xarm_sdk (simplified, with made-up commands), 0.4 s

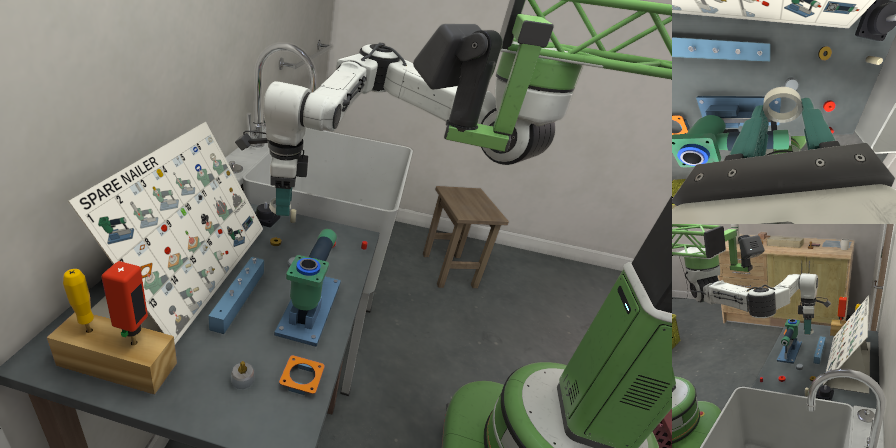R 761 134 197, 2 -12 -99, 29 -95 12, 44. Base. Camera 465 900 657, 19 -83 -52, -95 -29 11
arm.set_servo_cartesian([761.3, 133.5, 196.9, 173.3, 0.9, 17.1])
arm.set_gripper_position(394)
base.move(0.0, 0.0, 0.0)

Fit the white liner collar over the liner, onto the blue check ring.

arm.set_servo_cartesian([725.9, 175.4, 200.3, 173.6, 4.8, 34.7])
arm.set_gripper_position(304)
base.move(0.2, 0.2, 0.0)
